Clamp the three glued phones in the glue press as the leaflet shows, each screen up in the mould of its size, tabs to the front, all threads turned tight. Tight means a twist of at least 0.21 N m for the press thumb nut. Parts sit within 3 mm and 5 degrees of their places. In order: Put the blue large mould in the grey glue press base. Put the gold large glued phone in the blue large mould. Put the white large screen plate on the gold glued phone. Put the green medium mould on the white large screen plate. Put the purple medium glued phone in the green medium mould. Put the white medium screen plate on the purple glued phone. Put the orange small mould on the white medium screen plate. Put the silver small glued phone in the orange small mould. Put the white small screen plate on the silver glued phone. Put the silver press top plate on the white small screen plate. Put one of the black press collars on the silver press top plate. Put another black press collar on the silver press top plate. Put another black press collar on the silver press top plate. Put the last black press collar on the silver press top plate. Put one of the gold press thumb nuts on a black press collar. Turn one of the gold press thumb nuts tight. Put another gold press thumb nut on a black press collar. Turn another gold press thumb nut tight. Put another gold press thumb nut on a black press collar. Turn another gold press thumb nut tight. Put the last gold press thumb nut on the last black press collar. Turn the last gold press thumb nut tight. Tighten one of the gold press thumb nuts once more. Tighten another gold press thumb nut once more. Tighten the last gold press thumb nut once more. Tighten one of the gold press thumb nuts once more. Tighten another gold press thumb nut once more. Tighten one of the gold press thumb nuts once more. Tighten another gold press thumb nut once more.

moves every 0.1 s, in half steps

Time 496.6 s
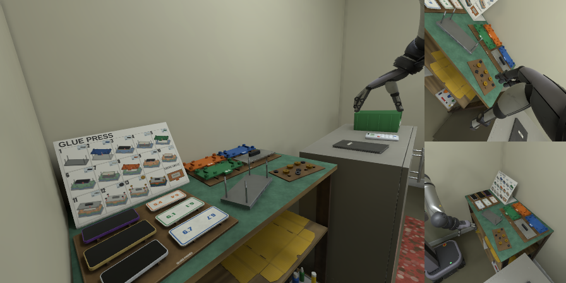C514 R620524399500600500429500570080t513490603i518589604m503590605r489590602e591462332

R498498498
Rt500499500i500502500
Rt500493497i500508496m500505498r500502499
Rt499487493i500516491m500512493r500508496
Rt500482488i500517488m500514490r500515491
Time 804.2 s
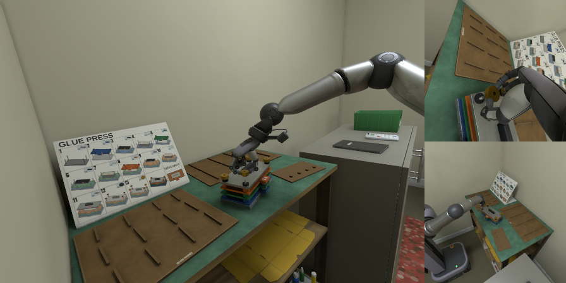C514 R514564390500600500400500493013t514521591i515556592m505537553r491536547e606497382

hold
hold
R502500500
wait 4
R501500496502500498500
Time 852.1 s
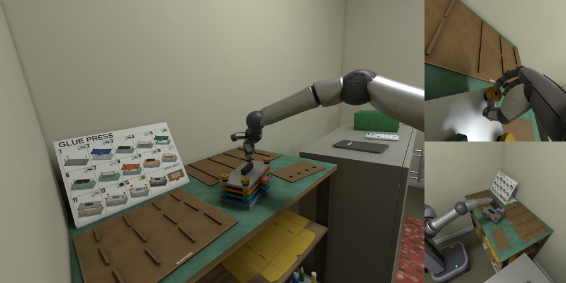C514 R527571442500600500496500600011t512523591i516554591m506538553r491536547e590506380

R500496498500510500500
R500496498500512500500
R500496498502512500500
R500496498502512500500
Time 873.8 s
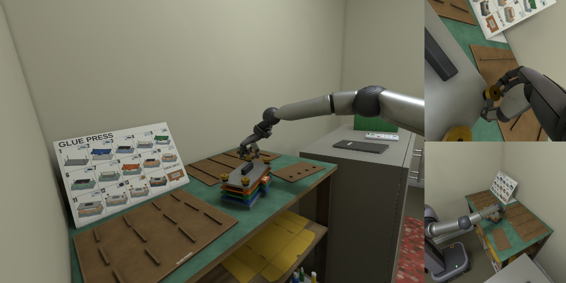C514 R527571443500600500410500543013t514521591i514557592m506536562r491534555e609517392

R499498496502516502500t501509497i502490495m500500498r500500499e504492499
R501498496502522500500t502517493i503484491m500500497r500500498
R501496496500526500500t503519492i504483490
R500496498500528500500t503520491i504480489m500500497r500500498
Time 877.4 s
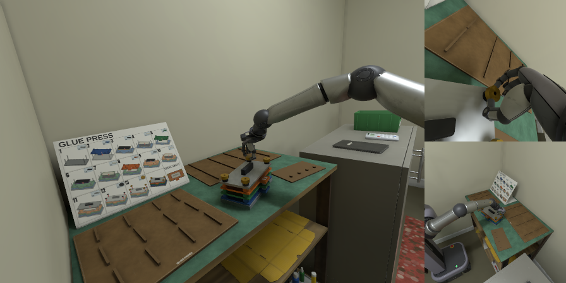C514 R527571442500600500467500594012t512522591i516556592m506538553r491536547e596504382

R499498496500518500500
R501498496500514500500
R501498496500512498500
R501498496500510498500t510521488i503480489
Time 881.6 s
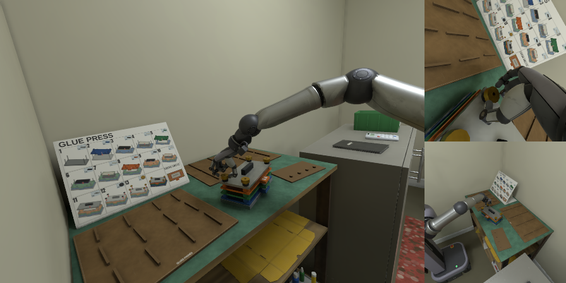C514 R498571402500600500410500543019t514517590i514560591m506536562r491534555e590505380

hold
R501500496500504500500i501495500
R500498498500508500500i500495500
R500498498500516500500i500495500
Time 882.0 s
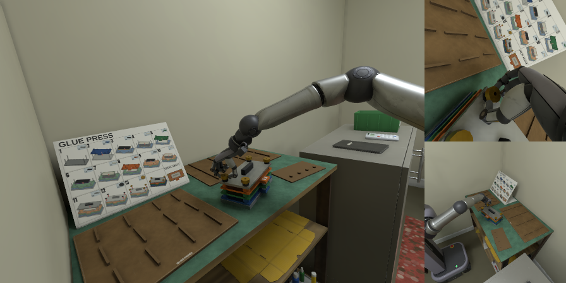C514 R498571401500600500412500547016t514517590i514555592m506536562r491534555e590504379

R500498498500522500500t500502500i500499500
R502498498500526500500t501509498i501493497m500500499r500500499
R502498498500528500500t502516495i503487492m500500497r500500497
R502498498500528500500t502520492i504482489
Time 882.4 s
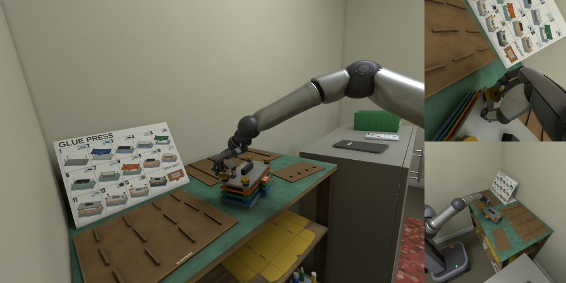C514 R498571401500600500420500560012t513520590i516554592m506536560r491534553e587501375

R500498498500528500500m500500497e484490479
R500498498500528500500t503521491i503480488m500500497r500500498
R502498500500528500500r500500498
R502500500500528500500t506520490i504479487m500500497r500500498
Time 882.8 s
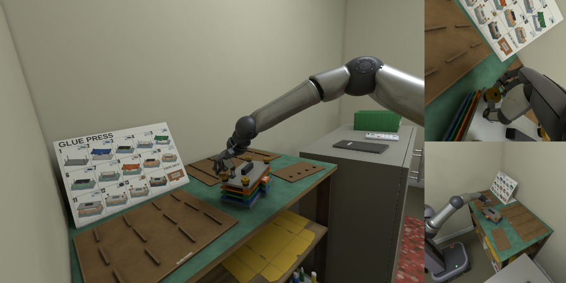C514 R498571401500600500431500572012t510521591i516555592m506536557r491534551e584500371

R502500500500524500500r500501498
R502500500500518500500
R502500500500512500500m500500498r500501498
R500498500500496500500
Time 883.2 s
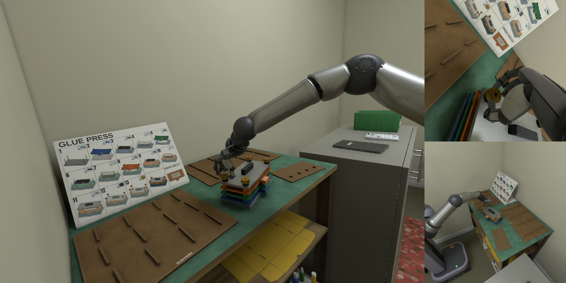C514 R498571401500600500438500578011t509521591i516555592m506537555r491535549e582499368

hold
Rt508520489m500501499r500501499
hold
hold
Rt506513495i502486493
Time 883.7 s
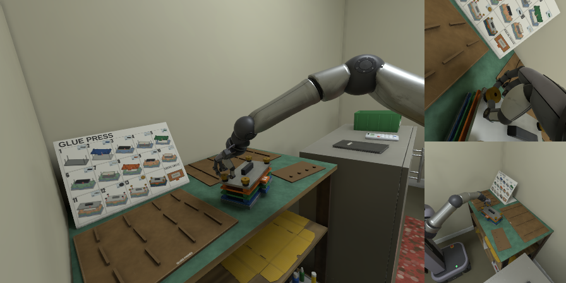C514 R498571401500600500435500576012t510521591i516555593m506537553r491536547e583499369

R500500500t501502499i500497499
Rt500499500i500501500
Rt499497500i499503500
Rt499495501i499504500
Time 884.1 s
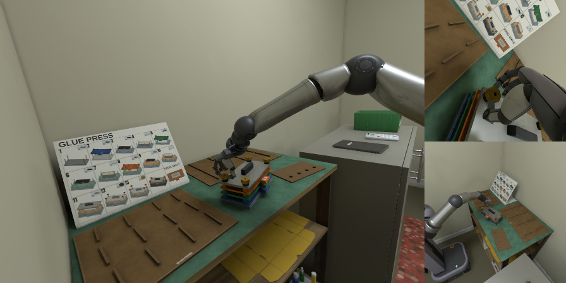C514 R498571401500600500435500576015t510519592i516557593m506537553r491536547e583499369

Rt500494499i499507499m500499502r500499502
Rt502496499i499505499m500499505r500499504
Rt503500499i499503499m500499506r500499504
Rt503502500m500500505r500499505
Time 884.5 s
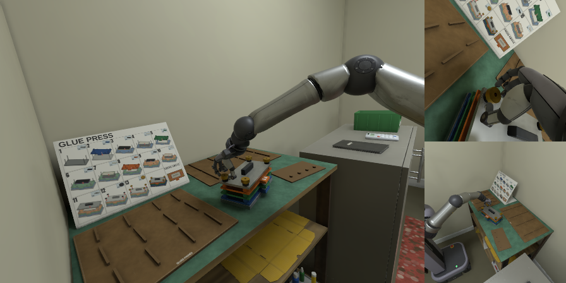C514 R498571401500600499436500576021t512515591i514562592m506536558r491535551e582499369

Rt502502500i499500500m500500504
R502490498m500500503r500499503
R504470501
R519458510500498500500
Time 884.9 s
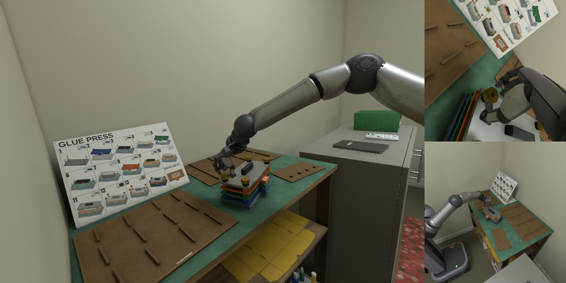C514 R498568401500600499435500576020t513517591i514562592m506536562r491534555e583498369

R549462531500494500500r500500501
R580476553500490500500t501500500
R599486567500488500500e597484548
R607494571500486500500e602496551
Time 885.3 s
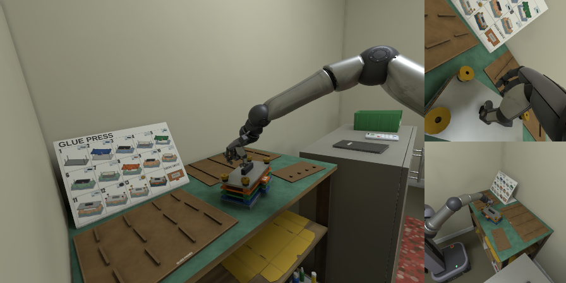C514 R510564409500600500432500573019t514517591i514562592m506536562r491534555e595494374

R607498571500486500500e605506548
R607500571500486500500e604514544
R607500571500486500500e605522540
R601504567500486498500e597528534
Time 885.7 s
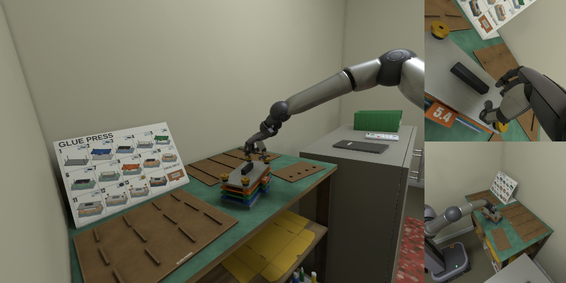C514 R531564424499600499425500566019t514517591i514562592m506536562r491534555e614496382

R591512559500488498500e582532527
R569524543500492498500e561532521
R540534524e532524514
R515534509500498500500
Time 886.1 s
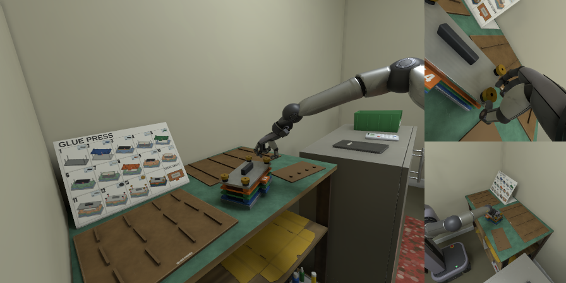C514 R543569432500600499422500562019t514517591i514562592m506536562r491534555e625502387

R502522500
hold
hold
hold
R498498500502502500500t500505500i500495500
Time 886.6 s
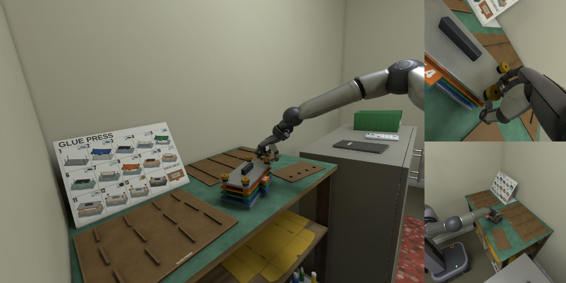C514 R543571432500600499422500562019t514517591i514562592m506536562r491534555e625503387

R496498501502504500500
Ri501495500
Ri501495500
R498498498500508500500t500497500i501495500
